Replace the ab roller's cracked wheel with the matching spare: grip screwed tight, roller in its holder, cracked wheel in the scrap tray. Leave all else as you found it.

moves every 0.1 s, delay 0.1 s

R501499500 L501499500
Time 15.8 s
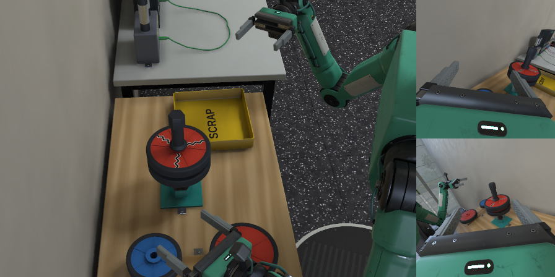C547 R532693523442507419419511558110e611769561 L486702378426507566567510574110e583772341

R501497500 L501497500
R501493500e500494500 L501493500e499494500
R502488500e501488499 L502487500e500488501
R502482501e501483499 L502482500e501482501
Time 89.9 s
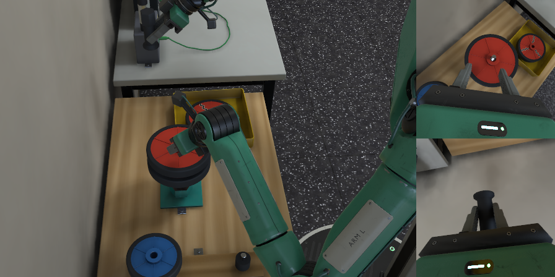C547 R460695525428569492511500401031e573637583 L484718444460579547576500565058e553717348

R517511450500495500500 L516491447501492501500
R517511452499495500500e485509485 L516490447501492501500
R517511451499495501500e484508482 L516490448501493502500e537484459
R517512451500495501500 L516491450501493502500e539485463
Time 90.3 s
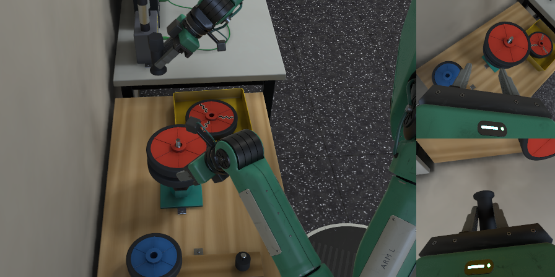C547 R466700504429569486519499402031e566640577 L490713421453577543568500573058e569710328

R517513453500495500500 L514492454501493501500e537486470
R515511456500495500500 L510492465501494501500
R515512460500496500500 L508495477
R513511464500496500500 L504498489500498500500
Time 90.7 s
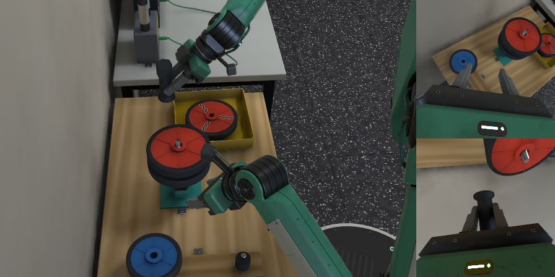C547 R473705483430569481526500403031e560645568 L495710403448575540561500579058e583706318

R512510468500496500500 L502499497
R511510470499497500500
R511510471499497501500
R510509475500497501500
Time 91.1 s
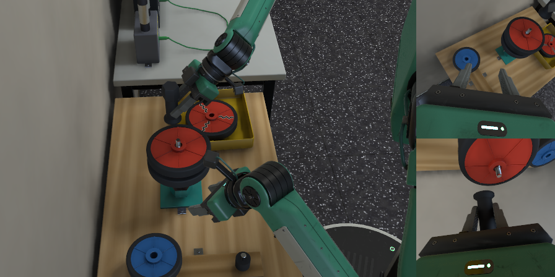C547 R477711469431569478530499405031e555650561 L496710401448575540560500580058e583705317

R508506481
R505503491
hold
hold
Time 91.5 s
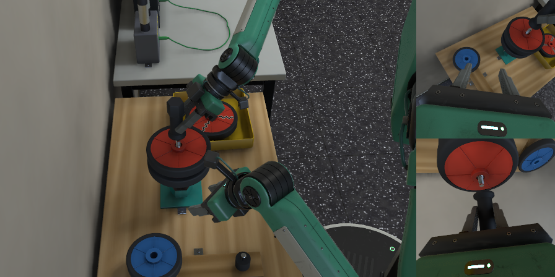C547 R479713462431568477532500405031e554652558 L496710401448575540560500580058e583705318

hold
hold
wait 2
R501498502
hold
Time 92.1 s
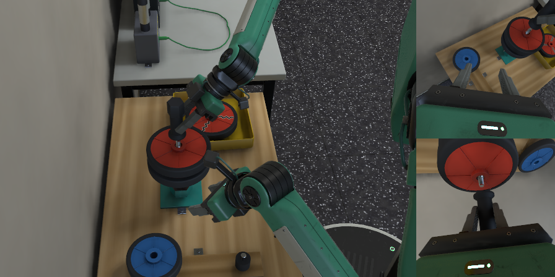C547 R479713463431568476532500405031e554652558 L496710401448576540560500580058e583705318

R502499502
hold
hold
R502503500
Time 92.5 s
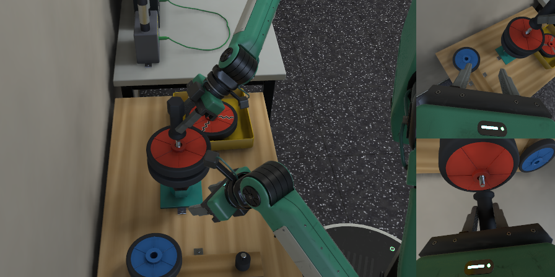C547 R479713463431568476532500405031e554652558 L496710402448576540560500580058e583705318

R502507500
R502509501
R501509501
R501509501
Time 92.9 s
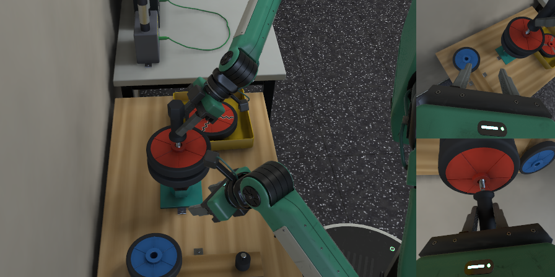C547 R479717463431568476532500405031e554654558 L496710401448576540560500580058e583705318

R502508501
R502507501
R501506501
R501506500
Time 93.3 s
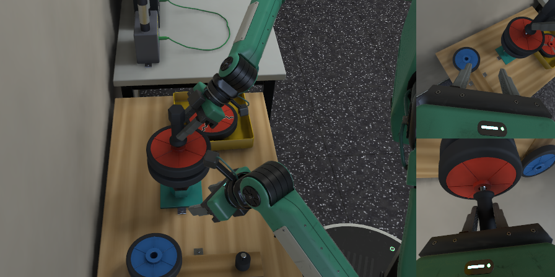C547 R479721463431568476532500405031e554657557 L496710402448576540560500580058e583705318

R502505500
R502503501
hold
hold
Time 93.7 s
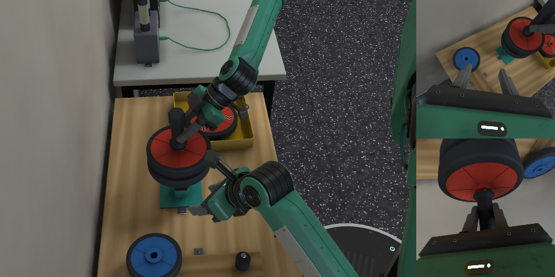C547 R479722463431568477532501405031e554658557 L496710401448575540560500580058e583705318

R501502501499500499527
hold
hold
hold
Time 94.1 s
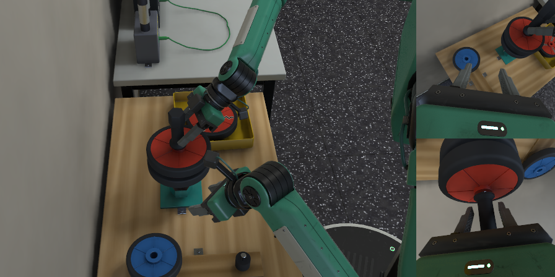C547 R479723463431569476532500405058e554658557 L496710402448576540560500580058e583705318

R502497501500500499500
R502496501501501497500
R501494501502503493500
R501492501502505489500
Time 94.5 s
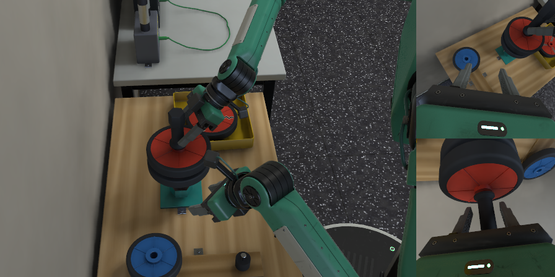C547 R479722463433571478531499405058e553655556 L496710402448575540560500580058e583705318

R501490501502506486500
R502490501503507484500
R502490502503507483500
R502490501503507483500
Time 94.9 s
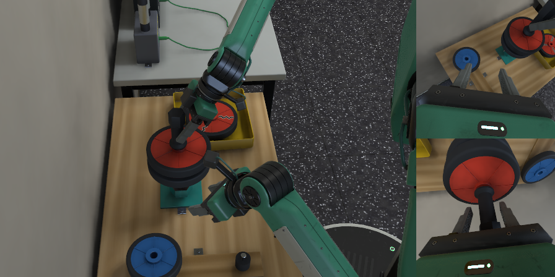C547 R479719463446583485523497403058e551649552 L496710401448576540560500580058e583705318

R502492501503507483500
R502492501503507483500
R502493501503507483500
R502493501503507483500
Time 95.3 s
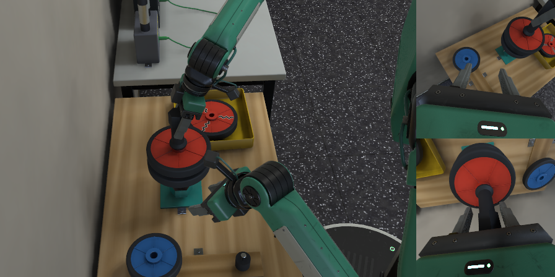C547 R480715464470595494511497401058e547644542 L496710401448576540560500580058e583705318

R502493500503506484500
R502493500503506485500
R502494500502506488500
R502495501501504491500
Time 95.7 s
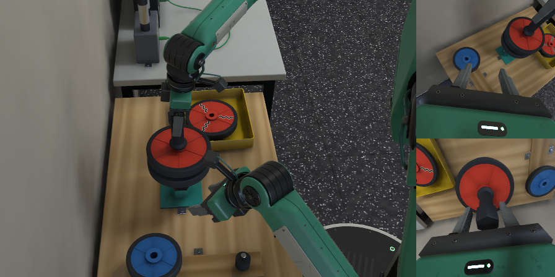C547 R480713463490600498502499400058e544644535 L496710401448576540560500580058e583705318

R502497501501502495500
hold
hold
R501499501500500500500
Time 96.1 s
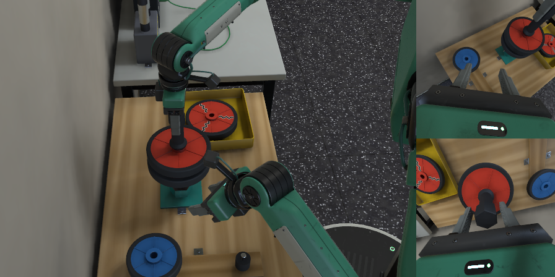C547 R480712463499600500498500400058e544644531 L496710402448576540560500580058e583705318

hold
hold
hold
R502499501500503500500
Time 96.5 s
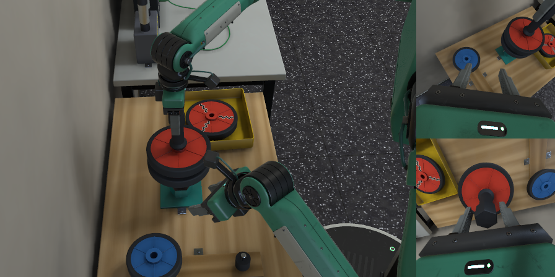C547 R480712463500600500498500400058e543644531 L496710401448576540560500580058e583705318

R503499500500505500460
R503499500500503500460
R502499501500501500460
R501499501500500500465
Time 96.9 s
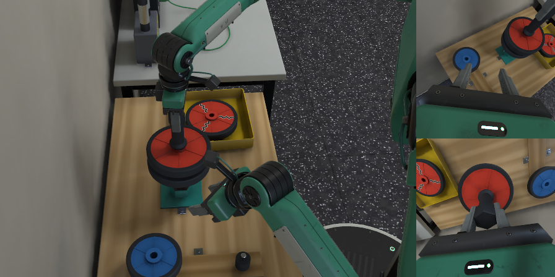C547 R480712463500600500494500400035e543644531 L496710401448576540560500580058e583705318

hold
R501500501
R502501501
hold
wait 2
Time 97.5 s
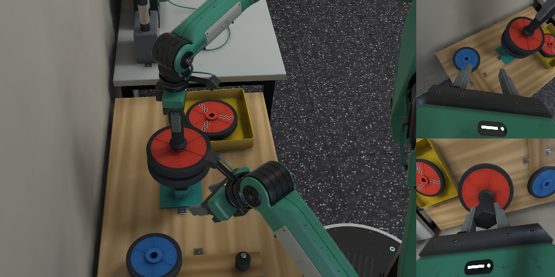C547 R480712463500600500494500400035e543644531 L496710401448575540560500580058e583705318

R501501501500523500500
R501501501500547500500
R501501501500556501500
R502501501501557501500
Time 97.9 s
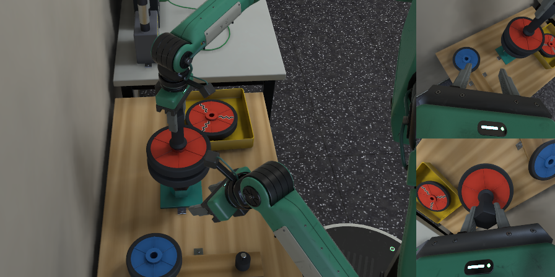C547 R480712463500600500444500417035e543644531 L496710401448575540560500580058e583705318

R501501502501557501500
R501501502501558500500
R501501502501558500500
R502501502501558501500
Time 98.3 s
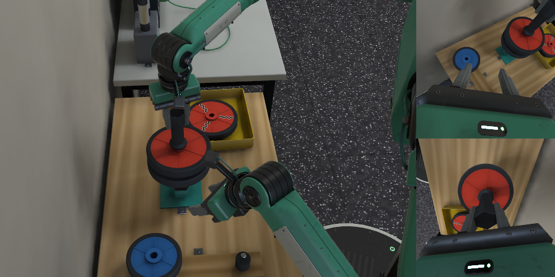C547 R480712463500600500401500485035e543644531 L496710401448575540560500580058e583705318

R502501502501558500500
R502501502501558500500
R502501502502558500500e499497495
R502501502501558500500
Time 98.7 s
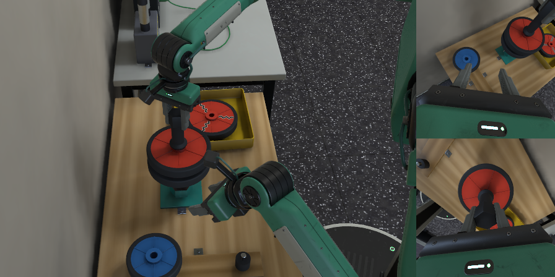C547 R480712463500600499423500564035e543643531 L496710401448576540560500580058e583706318

R502501502501557499500
R502501502501558499500
R503501502501558499500
R503501502501558499500
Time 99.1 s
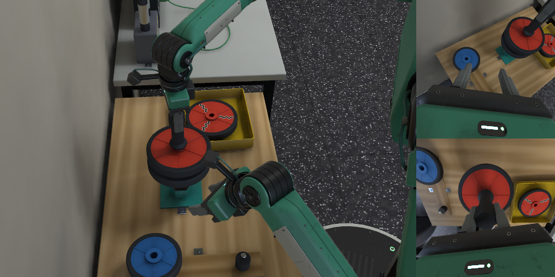C547 R480712463499600499496501600035e543642531 L496710402448575540560500580058e583706317

R503501502501558499500
R503501501501558499500
R503501501501558499500e499497495
R503501501500558498500
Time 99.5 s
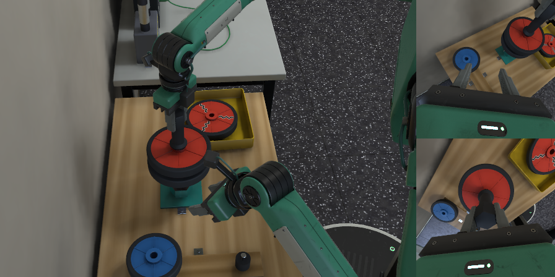C547 R480712463499600500572501570035e543641531 L496710401448575540560500580058e583706318

R502501501500558499500
R503501501500558499500
R502501501500557499500
R502501501500553499500
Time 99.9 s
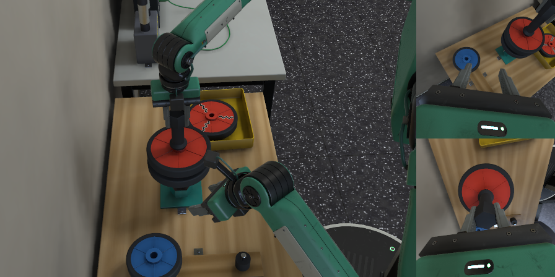C547 R480712463499600500600501494035e543639530 L496710401448576540560500580058e583705318

R502501500500534499500
R502501501500513499500
hold
hold
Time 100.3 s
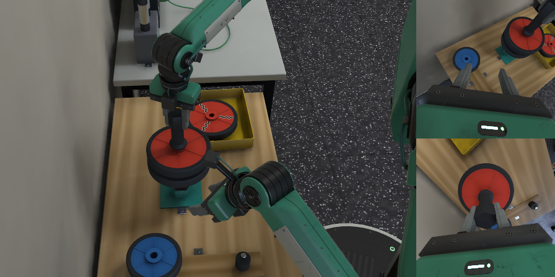C547 R480712463499600500593500464035e543639530 L496710401448576540560500580058e583705318

R503501500500500499517
hold
hold
R501499501
